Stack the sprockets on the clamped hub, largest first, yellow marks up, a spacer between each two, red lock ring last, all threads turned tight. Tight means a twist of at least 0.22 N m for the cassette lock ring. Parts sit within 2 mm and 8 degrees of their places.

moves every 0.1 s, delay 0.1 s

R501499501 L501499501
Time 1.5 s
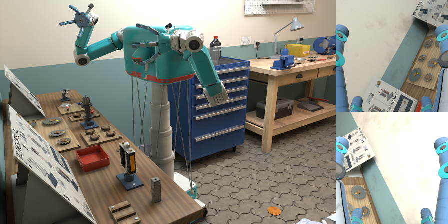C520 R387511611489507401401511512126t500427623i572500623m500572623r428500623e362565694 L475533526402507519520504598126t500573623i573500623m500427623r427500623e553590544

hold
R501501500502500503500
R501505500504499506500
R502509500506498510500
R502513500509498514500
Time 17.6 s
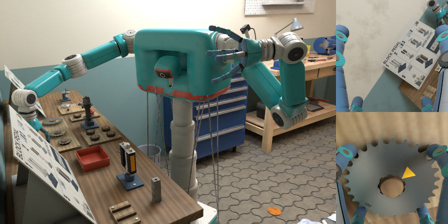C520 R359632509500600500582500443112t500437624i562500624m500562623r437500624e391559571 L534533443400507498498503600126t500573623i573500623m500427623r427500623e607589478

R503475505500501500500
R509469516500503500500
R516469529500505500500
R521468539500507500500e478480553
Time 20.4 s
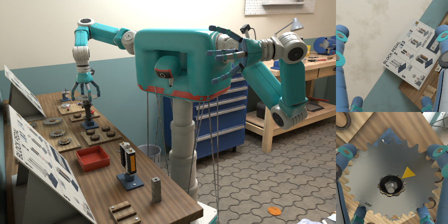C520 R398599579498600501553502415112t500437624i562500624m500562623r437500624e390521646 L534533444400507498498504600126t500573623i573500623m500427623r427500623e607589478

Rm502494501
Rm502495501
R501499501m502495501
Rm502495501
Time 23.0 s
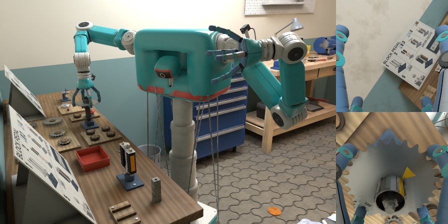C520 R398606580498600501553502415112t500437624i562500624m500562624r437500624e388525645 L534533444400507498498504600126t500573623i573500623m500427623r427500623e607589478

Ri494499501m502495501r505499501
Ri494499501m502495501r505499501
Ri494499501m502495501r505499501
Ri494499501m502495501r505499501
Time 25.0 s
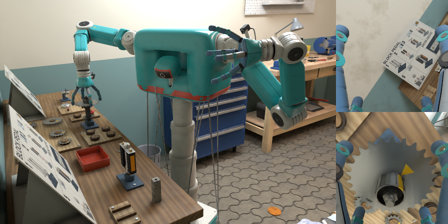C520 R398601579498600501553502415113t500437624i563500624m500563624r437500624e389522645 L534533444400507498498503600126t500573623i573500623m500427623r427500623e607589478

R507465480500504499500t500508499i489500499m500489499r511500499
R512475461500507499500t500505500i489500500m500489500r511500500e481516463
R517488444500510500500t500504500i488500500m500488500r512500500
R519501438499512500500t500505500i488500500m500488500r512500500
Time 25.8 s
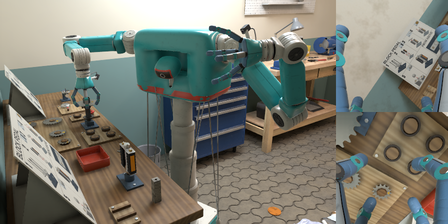C520 R408604547500600501526501404072t500455623i541500623m500541623r460500623e379543612 L534533443400507498498503600126t500573623i573500623m500427623r427500623e607590478

R501556501499509500500t500500499i494500499m500494499r506500499
R501543501t500504499i489500498m500489498r511500498
R501530501i497500500m500497500r503500500
R500516501t500509499i493500499m500494499r506500499
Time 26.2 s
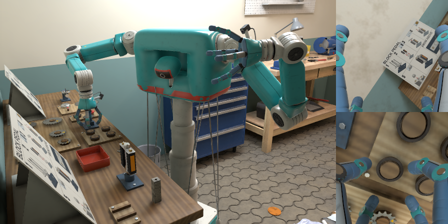C520 R408624547500600501518500402059t500460623i533500622m500533622r467500622e380555612 L534533443400507498498503600126t500573623i573500623m500427623r427500623e607590478

R500505501499500500500t500501501i506500501m500506501r494500501
Rt500499501
hold
R500499501t500504500i496500500m500496500r504500500
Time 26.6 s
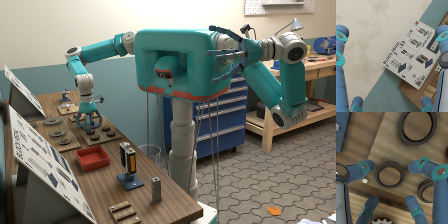C520 R408626547500600500518500402062t500462623i538500623m500537623r463500623e380555612 L534533443400507498498504600126t500573623i573500623m500427623r427500623e607590478

R499505501t500505500i495500500m500495500r505500500
R499511502t500505500m500495500r505500500
R499512502t500505500i495500500m500495500r505500500
R500509501t500505500i495500500m500495500r505500500
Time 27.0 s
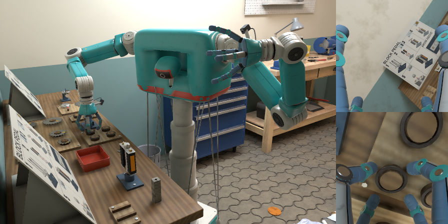C520 R408630548500600500518500402051t500468623i532500623m500532623r468500623e381557612 L534533443400507498498503600126t500573623i573500623m500427623r427500623e607590478

Rt500505500i495500500m500495500r505500500
Rt500505500i495500500m500495500r505500500
R500499500t500505500i495500500m500495500r505500500
Rt500501500i499500500m500499500r501500500
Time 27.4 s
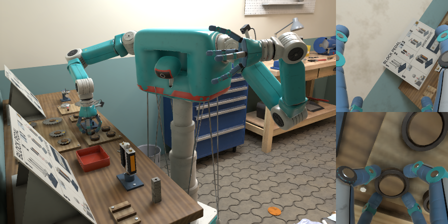C520 R408631548500600500518500402042t500473624i528500623m500528624r472500623e381558612 L534533443400507498498503600126t500573623i573500623m500427623r427500623e607590478

Rt500502499i497500499m500497499r503500499
hold
Rt500503499
hold
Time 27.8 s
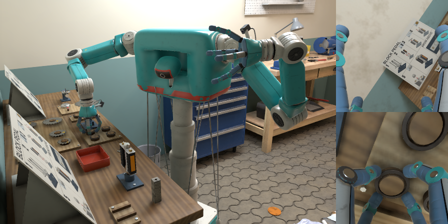C520 R408631548500600500518500402042t500473623i528500623m500528623r472500623e381558612 L534533443400507498498503600126t500573623i573500623m500427623r427500623e607590478

hold
R500488501
R500475501
R500460502500497500500e495475503
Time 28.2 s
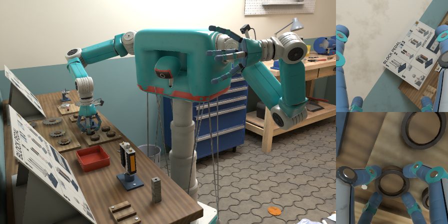C520 R408626548500600500518500402042t500473623i528500623m500528623r472500623e380556613 L534533443400507498498503600126t500573623i573500623m500427623r427500623e607590478

R499449503500494500500e494467506
R498442505500491500500
R498440509500490500500
R495445520500489500500
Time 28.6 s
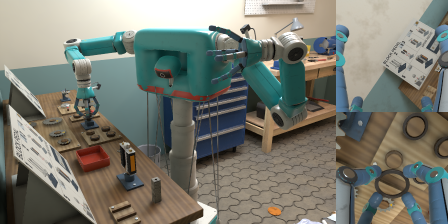C520 R407603550500600499530499405042t500473623i528500623m500528623r472500623e379541616 L534533443400507498498503600126t500573623i573500623m500427623r427500623e607589478

R490455534500489500500
R486474547500490499500
R484491554500490499500
R485503550500491500500
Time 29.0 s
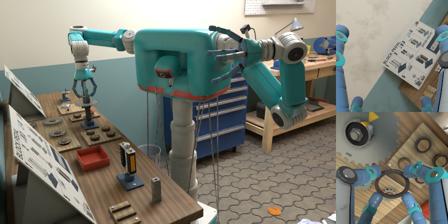C520 R401591568501600499545499410042t500473623i528500623m500528623r472500623e385525638 L534533444400507498498504600126t500573623i573500623m500427623r427500623e607589478

R488508541500492500500
R493512524
R497513509501499500500
R499509502
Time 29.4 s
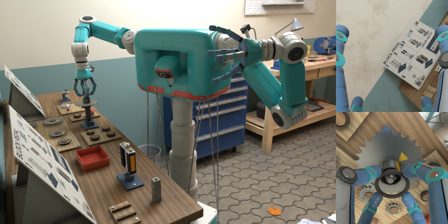C520 R398596580501600499551499414042t500473623i528500623m500528623r472500623e391518648 L534533444400507498498504600126t500573623i573500623m500427623r427500623e607589478

hold
hold
hold
R500500500499500501500
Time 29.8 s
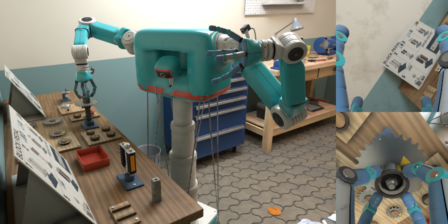C520 R398597580501600499551499414042t500473623i528500623m500528623r472500623e391519647 L534533444400507498498504600126t500573623i573500623m500427623r427500623e607589478

R500501500
R501501501
R501501501
R500501500
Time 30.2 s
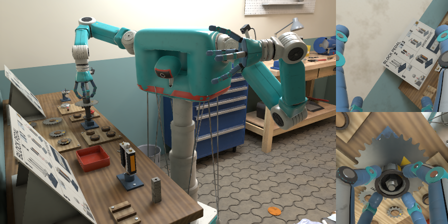C520 R398598580500600499551499414042t500473623i528500623m500528623r472500623e391519648 L534533444400507498498504600126t500573623i573500623m500427623r427500623e607589478

hold
R500500500
hold
R501499501
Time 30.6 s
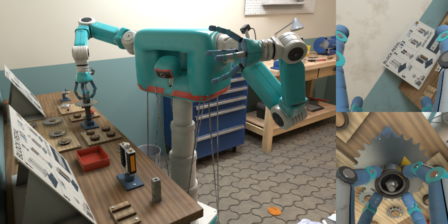C520 R398599579500600499551499414042t500473623i528500623m500528623r472500623e391519647 L534533444400507498498504600126t500573623i573500623m500427623r427500623e607589478

hold
R500499502
hold
R500499500
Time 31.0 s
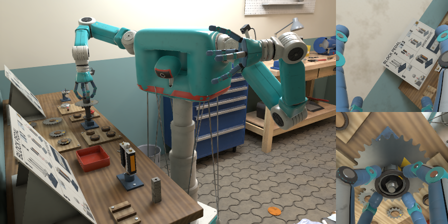C520 R398599580500600499551499414042t500473623i528500623m500528623r472500623e391519648 L534533444400507498498504600126t500573623i573500623m500427623r427500623e607589478

R500499499
R500500499
R500502500
hold
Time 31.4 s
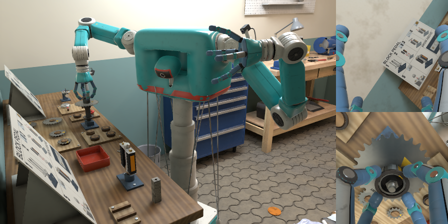C520 R398599580500600499551499414042t500473623i528500623m500528623r472500623e390520647 L534533444400507498498504600126t500573623i573500623m500427623r427500623e607589478

hold
hold
R501503501
R501507501
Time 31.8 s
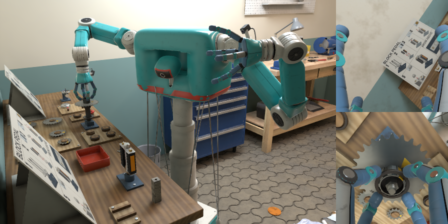C520 R398600580500600499551499414042t500473623i528500623m500528623r472500623e390520647 L534533444400507498498504600126t500573623i573500623m500427623r427500623e607589478

R501509500
R500508500
hold
hold
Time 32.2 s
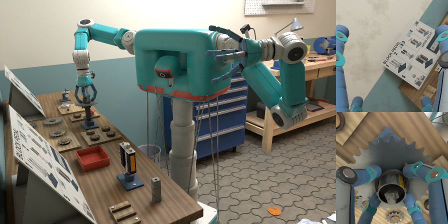C520 R398604580500600499551499414042t500473623i528500623m500528623r472500623e389522646 L534533444400507498498503600126t500573623i573500623m500427623r427500623e607589478

R500499500
hold
Rt500501499i498501499r502501499
R500499501500501501500t500501500i499500500m500499500r501500500
R500499501500503501500t500499500i501500500m500501500r499500500
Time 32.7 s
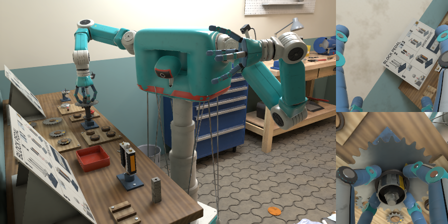C520 R398604580500600499550499414042t500472623i528500623m500528623r472500623e389522646 L534533444400507498498504600126t500573623i573500623m500427623r427500623e607589478

R501498501500504500500t500498500i502500500m500502500r498500500
R501496500500504500500t500497500i504500500m500504500r496500500
R500486500500501500500t500496500i505500500m500505500r495500500
R499476500t500489500i512500500m500511500r489500500
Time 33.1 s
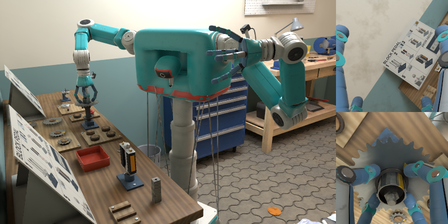C520 R398603580499600499546499411048t500470624i530500623m500531624r469500623e390521647 L534533444400507498498504600126t500573623i573500623m500427623r427500623e607589478

R492471502500502500500t500482500i518500500m500518500r482500500
R482473503500507500500t500476500i524500500m500524500r476500500
R471482505500510499500t500474500i527500500m500527500r474500500
R464493506500511499500t500482499i519500499m500519499r481500499
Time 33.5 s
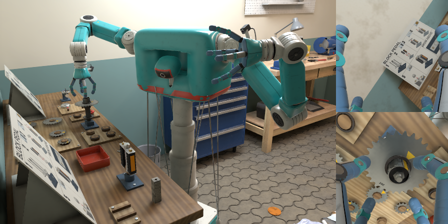C520 R393592580499600499541499409091t500448624i551500624m500551624r449500624e393515650 L534533444400507498498504600126t500573623i573500623m500427623r427500623e607589478

R462502506500512500500i510500499
R464507506500512500500m500503499
R466513505500512500500
R468518505501513500500
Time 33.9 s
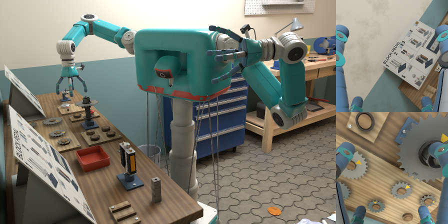C520 R377593582500600499524499403118t500434623i565500623m500565623r435500623e392517649 L534533444400507498498503600126t500573623i573500623m500427623r427500623e607589478

R470522505501513501500
R472524505500512501500
R473525505500512500500
R472525505500512500500
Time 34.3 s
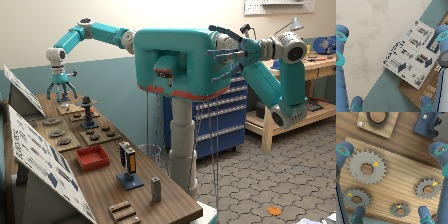C520 R364603584500600500505500400118t500434623i565500623m500566623r434500623e389524646 L534533443400507498498503600126t500573623i573500623m500427623r427500623e607589478

R472525505500512501500e492514489
R474525504500512501500e492515488
R478524503500510500500
R483526504500508500500
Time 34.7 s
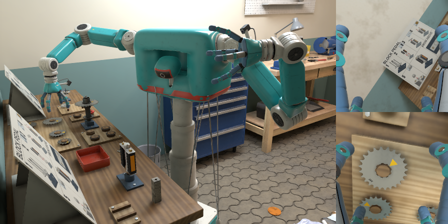C520 R352615586500600500488500401118t500434623i565500623m500566623r434500623e385531641 L534533443400507498498503600126t500573623i573500623m500427623r427500623e607590478

R489526503
R495522501
R499513500
hold
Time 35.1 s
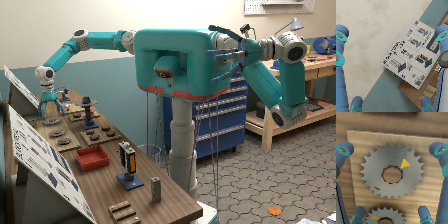C520 R348625586500600500482500402118t500434623i565500623m500566623r434500623e384537638 L534533443400507498498503600126t500573623i573500623m500427623r427500623e607589478

hold
hold
R499505499t500506500i495500500m500495500r505500500
R499512498
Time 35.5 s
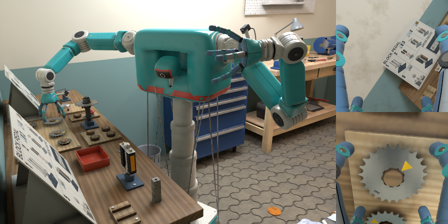C520 R348626586500600499482499402116t500435623i564500623m500564623r435500623e384537638 L534533444400507498498504600126t500573623i573500623m500427623r427500623e607589478

R499514499501499500500t500505500i495500500m500495500r505500500
R500511499i495500500m500495500r505500500
R500505500500500500500t500502500i495500500m500495500r505500500
Rt500502500i495500500m500495500r505500500
